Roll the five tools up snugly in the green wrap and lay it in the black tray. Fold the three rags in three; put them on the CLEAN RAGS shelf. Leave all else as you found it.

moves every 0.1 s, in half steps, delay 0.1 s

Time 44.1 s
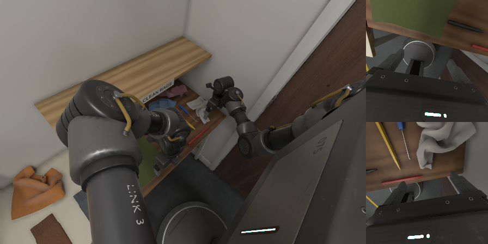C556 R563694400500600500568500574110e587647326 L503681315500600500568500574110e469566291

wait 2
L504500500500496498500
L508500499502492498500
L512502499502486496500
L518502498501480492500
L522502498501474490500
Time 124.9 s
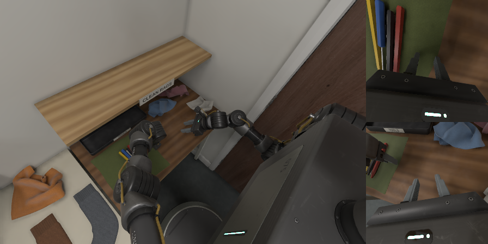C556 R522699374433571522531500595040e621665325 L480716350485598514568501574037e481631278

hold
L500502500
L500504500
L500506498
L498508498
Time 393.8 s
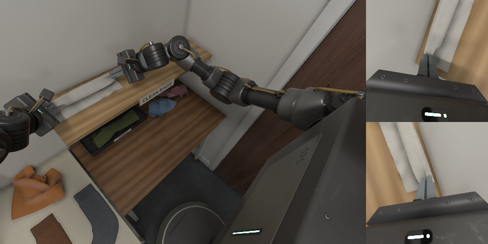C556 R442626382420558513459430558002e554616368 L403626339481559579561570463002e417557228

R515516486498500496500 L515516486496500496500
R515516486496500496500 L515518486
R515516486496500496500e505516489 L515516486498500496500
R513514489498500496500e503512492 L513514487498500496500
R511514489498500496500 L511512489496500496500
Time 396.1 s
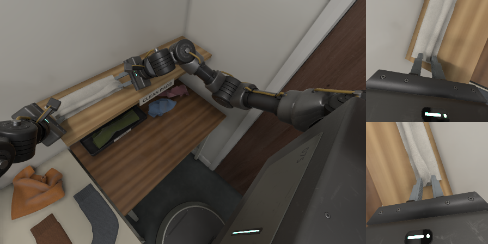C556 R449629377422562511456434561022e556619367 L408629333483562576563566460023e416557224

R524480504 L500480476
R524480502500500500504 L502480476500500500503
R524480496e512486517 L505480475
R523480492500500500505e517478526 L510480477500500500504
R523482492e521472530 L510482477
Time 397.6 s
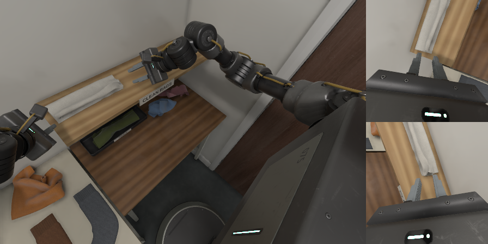C556 R463617374422561511456434561030e568606381 L413617318483562576563566460029e416549208

hold
R494500501502502498497 L497500506498500500500
R488502503504502496494e488482505 L495502513498498500495
R479502506504502496500e487470509 L490502519496496502500
R473504511504504496495e483464510 L487504526494496505491
R471504511504506496500 L485504530494496505500
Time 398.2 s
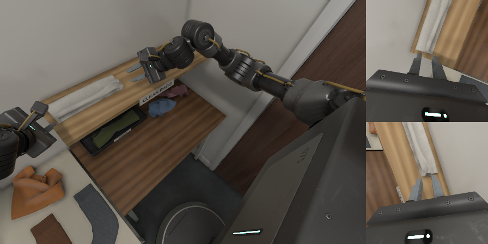C556 R461617374423563512455434560024e566602382 L412617320482563575564566460024e416548211

R473504513505506493496 L487504529494496505496e506488544
R471504511505504493500 L487504528494494505500
R469502511505504493496 L487502528494496505496
R471504511504506496500 L487504528494496503500
R471504511504506496497 L485504530494494505497
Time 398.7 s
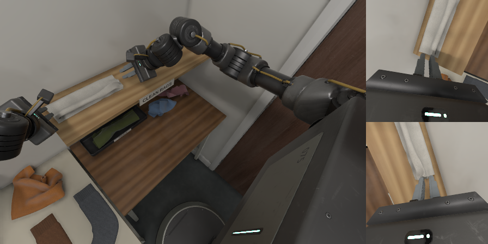C556 R454618378427566518454434559012e558597381 L408618328477566571562566459012e418546221

R471504511505504493500 L485504530494494505500
R471504511505504493500 L487504529494496505500
R471502511506504495500 L487504528494496505500
R471504509506506495491 L487504528494494505492
R473504511506506495500 L487504528494494505500
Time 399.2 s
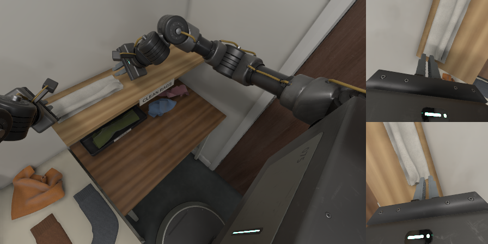C556 R446619380431569523454434559009e550593378 L404619335472569567562567458008e420546231

R473506511504504496500 L485506528494496503500
R477514512502502496500 L484514522496498502500e512502535
R481520510502502498500 L486520518498498502500e509508527
R485524512 L487526513
R487526511 L487526511
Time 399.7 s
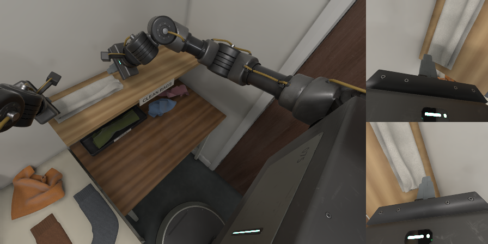C556 R439623384435571528453434558000e544592375 L400623342468570563561566458000e423548241

R491530507 L493528507
R496530502 L496530502
R504530498 L502530498
R509524493 L507524493500500500500
R517516486 L516516484
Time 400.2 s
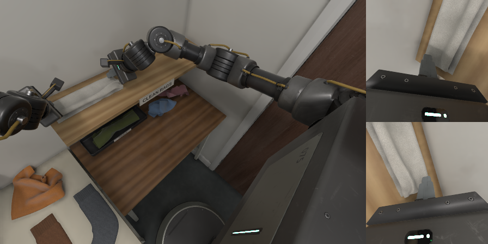C556 R438630385435570528453434558000e545595374 L399630343467570563561567458000e423553243

R522506482 L522506480
R524500477 L526500477
R526500475 L526500477
R524502477 L524500477e497488486
R524502479 L524500479
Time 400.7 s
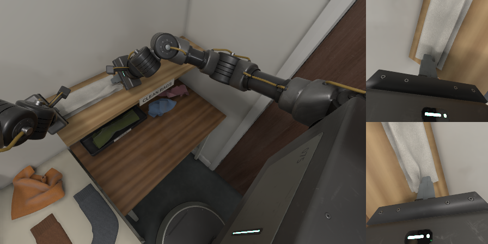C556 R444632380434570528453433558000e549599375 L405632338467570563561567458000e421552239

R520502482 L522502482
R518500484 L518502484
R513502487 L513502487
R509502491 L509500491
hold
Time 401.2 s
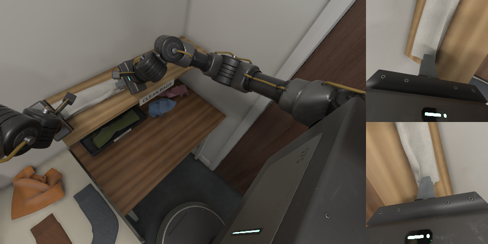C556 R448632376434570528454433558000e551601375 L409632334467570563561567458000e421551236

L502500500
hold
hold
hold
R506490497 L501490494
R512480495500500500510 L505480489500500500510
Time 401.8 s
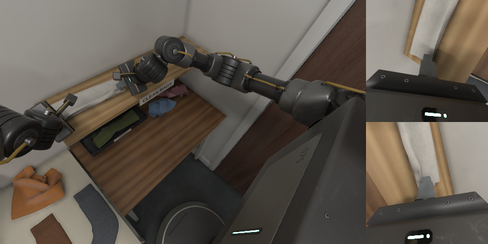C556 R448632375435570528453433558000e551601375 L409632333468570563562566458000e420551236

R519468494500498502506 L508468481502500500506
R527460493498498504511 L511462475504502500511
R535460492497496508500 L513460467510504497500
R539466492495494513512 L512464463514506497512
R541470492494494517500 L512468459517508494500e486498423
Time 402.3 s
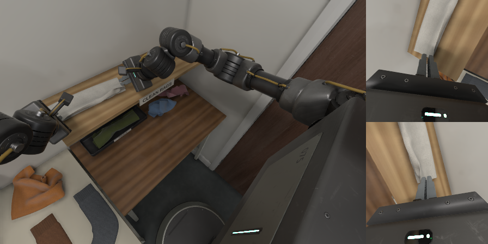C556 R454625374432568526455432558004e554600378 L411625328469569566561567459012e419547228

R541470492494494517509 L512470459517508494507e488502421
R540474494493494515500 L512474463516506496500
R534476495495494513503 L511478469514506497500
R526484495495494511500 L506484477510504497500
R516488498497496508500 L503490486508504497500
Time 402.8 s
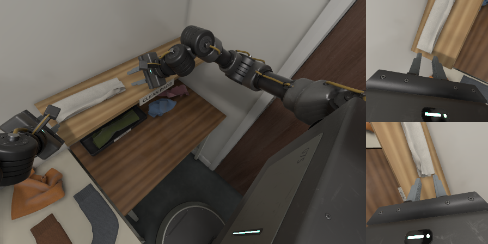C556 R464618372422560519460430559030e567603382 L414618319475560576562570465028e416548210

L501496494
L500498498502500500503
L500498500
L500500500500500500500
hold
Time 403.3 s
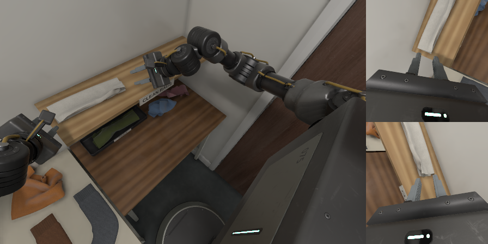C556 R465616372420557517462429560030e571605383 L415616317477557579562571466031e416550206

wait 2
R494500501500500498497
R488502503502502496493
R481504506503502494500
R477506508503504492494
R473506509503504492500
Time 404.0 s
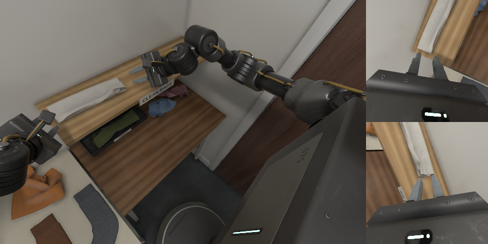C556 R463617373422560519460430559018e566603382 L415616317477558578562571466031e416550206

R473504509503504492496
R473504509503504492500
R473504509503504492496
R473506509503504492500
R473504509503504492497
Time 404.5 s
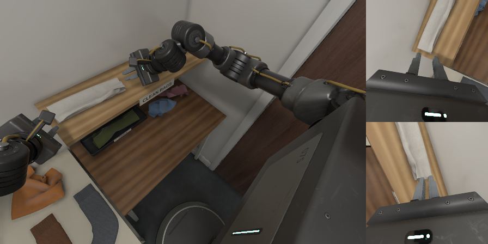C556 R456618375427564522458431559010e559599381 L415616317477558578562571466031e416550206

R473506509503504492500
R473506509503504492495
R473506509503504492500
R475506509503502492500
R479514510
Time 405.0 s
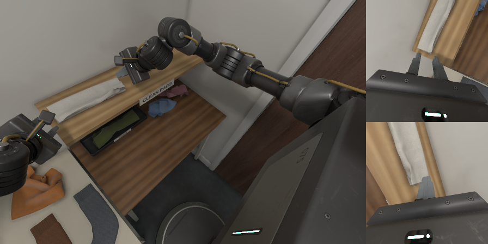C556 R449620377433569526454433559000e550595378 L415616317477558578562571466031e416550206

R487522507502502498500
R491528509
R493528507
R496530504
R498530502
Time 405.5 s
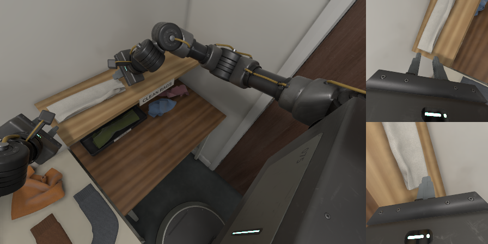C556 R445625379435570528453434558000e548596376 L415616317477558578562571466031e416550206

R498530502
R496528504
R491518511
R484508518
R478500518
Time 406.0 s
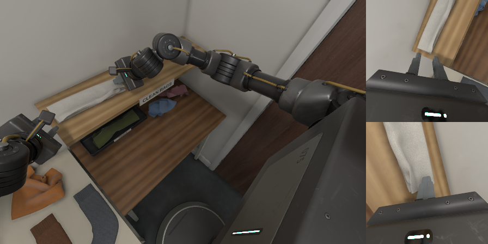C556 R444632381435570528453434558000e549599375 L415616317477558578562571466031e416550206

R476498519
R481490514
R489484509
R496474504
R500470502 L502498500
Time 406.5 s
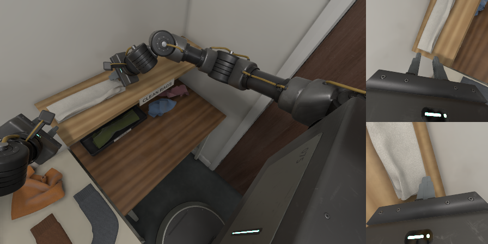C556 R439630385435570528453434558000e546596374 L414617317477558578562571466031e416550206

R502470500
R502478500
R500484500
R500488500
hold
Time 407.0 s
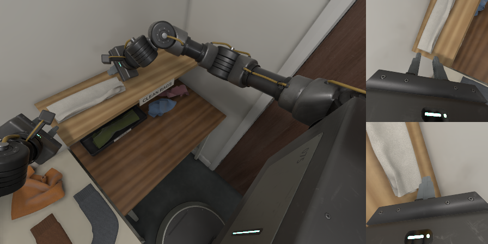C556 R439625385435570528453433558000e545593375 L415616317477558578562571466031e416550206

hold
hold
R506502495
R511504491
R519508486
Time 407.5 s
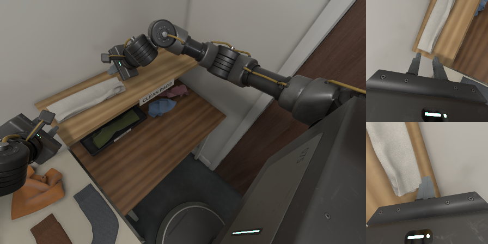C556 R440624384435570528453433558000e545593375 L415616317477558578562571466031e416550206

R522510484
R520518484
R516522484
R511524489
R507522493
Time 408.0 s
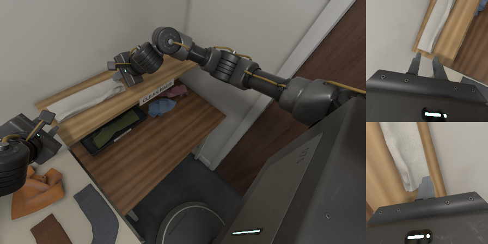C556 R445629380435570528453433558000e549598375 L415616317477558578562571466031e416550206

R504520498
R502512498
R502506498
hold
hold
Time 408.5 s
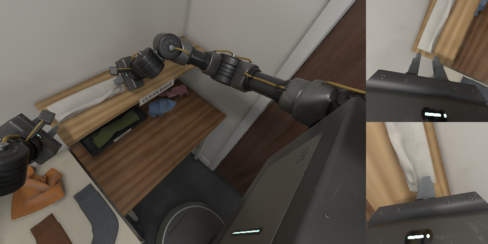C556 R445632380435570528453433558000e550600375 L415616317477558578562571466031e416550206

hold
R500502500
R500504500
R502506500
R502506500
R500508500
R500508500
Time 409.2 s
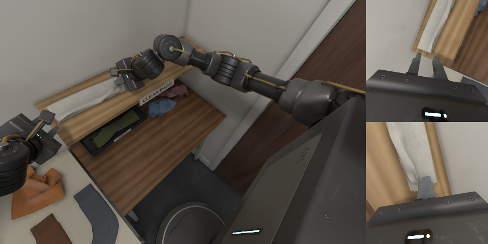C556 R445633380435570528453433558000e550601375 L415616317477558578562571466031e416550206

R500508500
R500500500
hold
hold
hold
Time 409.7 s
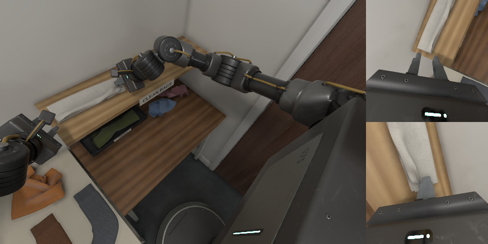C556 R445634380435570528453433558000e550601375 L415616317477558579562571466031e416550206

hold
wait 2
R496500502
R493500507
R489500511
R487500513
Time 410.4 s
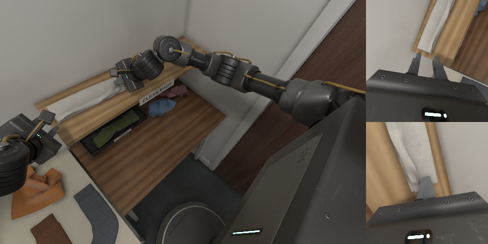C556 R444633380435570528453433558000e550600375 L415616317477558578562571466031e416550206

R485500514
R486500516
R485496514
R489492509
R494486505
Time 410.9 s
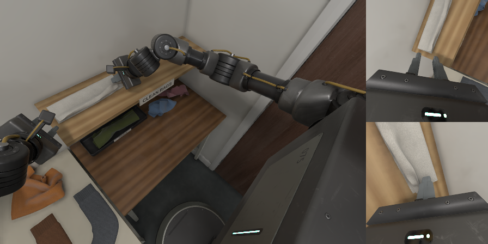C556 R441633384435570528453434558000e547598374 L415616317477558578562571466031e416550206

R500482500
R508482497
R514484495
R517484494
R515486492
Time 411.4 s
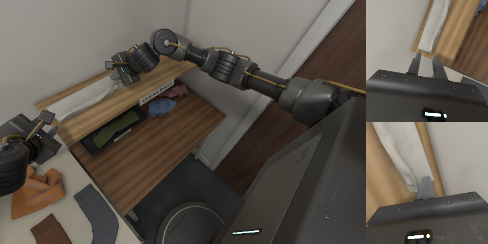C556 R442629384435570528453433558000e548597375 L415616317477558579562571466031e416550206

R515488492
R515488492
R517486494
R517486492
R515486492
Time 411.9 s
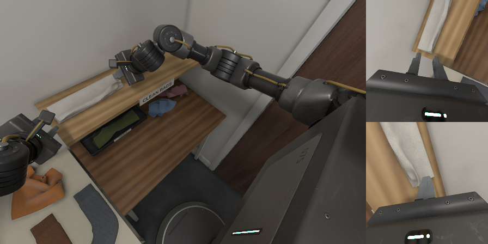C556 R446626382435570528453433558000e549597376 L415616317477558578562571466031e416550206

R515486492
R516486494
R515486492
R513488493
R512490495
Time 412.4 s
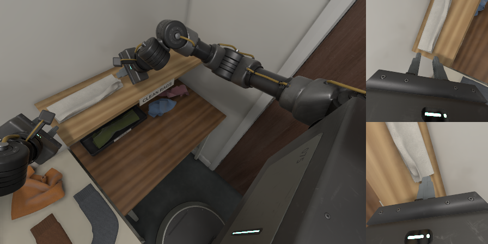C556 R450623380435570528454433558000e551596377 L415616317477558578562571466031e416550206

R510492497
R506494497e505488508
Re505488508
hold
hold
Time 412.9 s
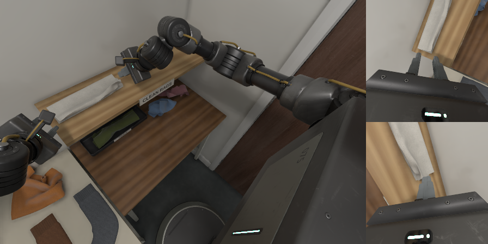C556 R451621379435570528453433558000e551594379 L415616317477558578562571466031e416550206

hold
R498500500 L503500512500500500497
R496500502498498500500 L506500523500502498493
R492500505 L512500541502502498500
R491500507498498502500 L513498551502504498496
R486500505 L516500559502504498500
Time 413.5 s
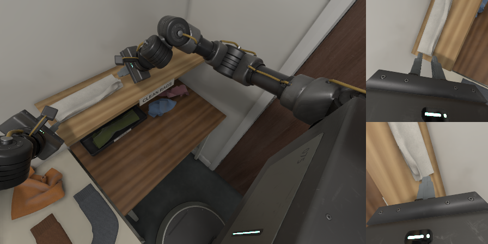C556 R450621380434570527453434558000e551594379 L416616322478557579563570466019e416550213

R486500505498496502500 L516500559502504496496
R488500505498496502500 L516498557e508500554
R488498505 L516498555502502498496e510498553
R488500505498498502500 L516500557502504498500e512498553
R488498505498498504500 L516500557502504496497
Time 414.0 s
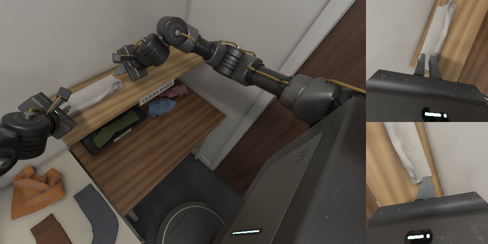C556 R447621381432570524453434558000e551594378 L420616337482557580563569465012e418550226

R489498507498498502500 L514500557502504496500
R489498507498498502500 L514498557
R486498505498496502500 L516498557504502498500
R486502505498496502500 L516498557504504496493
R479508512498496504500 L516504557
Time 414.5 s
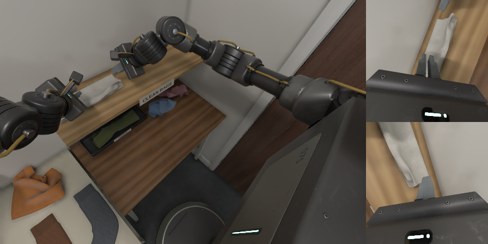C556 R444621383431569522453434558000e550594378 L424616352486556582564568464001e421553239

R473514515498496504500 L514504557502504496500e519508548
R481512512 L514510555502504496500
R492504505 L514516555504504496500
L515518553504504496500
R500500498 L515516553504504496500
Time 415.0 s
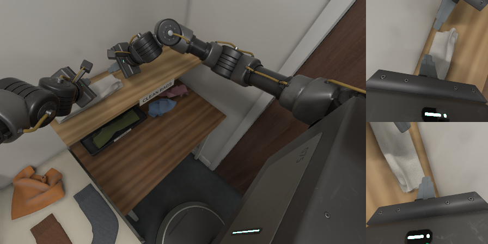C556 R440623385429567519453434558000e549594377 L427619366492555583566566463000e426558251

L513518553504504496500
R500502500 L513520553502504496500
R496512504 L511520551502504496500
R494522505 L511524547502504496500
R496530502 L507530529e521528532
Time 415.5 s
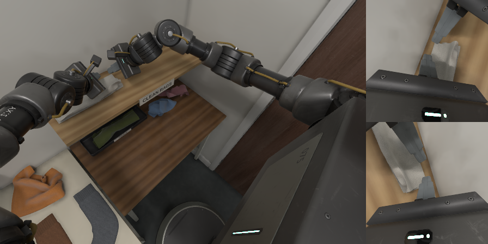C556 R439625386429567519453433558000e549595377 L431624379497554584567564462000e433566262

R498530500 L505534512e514522515
R500522500 L500530500502500500500e505520506
R502512498 L500520498
hold
hold
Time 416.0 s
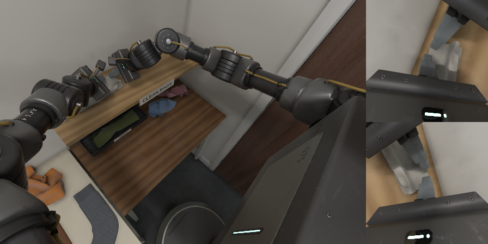C556 R439630386429567519453434558000e550598376 L432631382499553585567563461000e435570264

L500500500
hold
hold
L500502500
L500504500
L500506500
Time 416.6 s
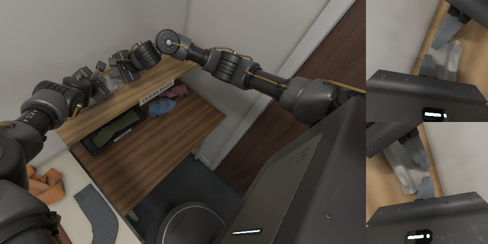C556 R439630386429567519453433558000e550598376 L431631382498553585567563462000e435570264

L500506498
R500500500 L502508498
L502508498498500500500
L500506500
L500504500
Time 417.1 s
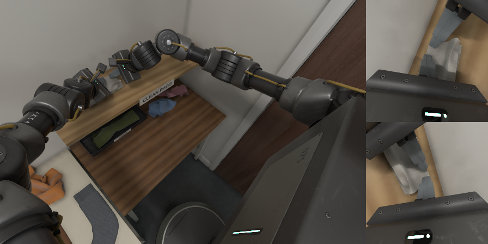C556 R439630386429567519453433558000e550598376 L432633382498554584567563461000e435571265

L500506500
L500508500
L500500500
hold
hold
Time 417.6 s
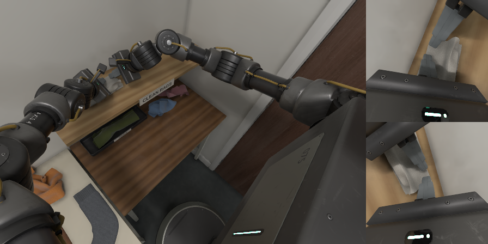C556 R439630386429567519453433558000e550598376 L432633382498554584567563461000e435572265

hold
hold
hold
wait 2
R500504500
R502508498
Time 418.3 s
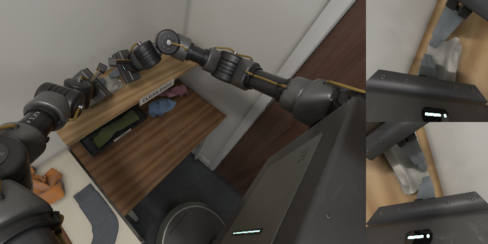C556 R439630386429567519453433558000e550598376 L431633382498554584567563461000e435571265

R506512495
R509510493
R511508491
R515504486
R515502486
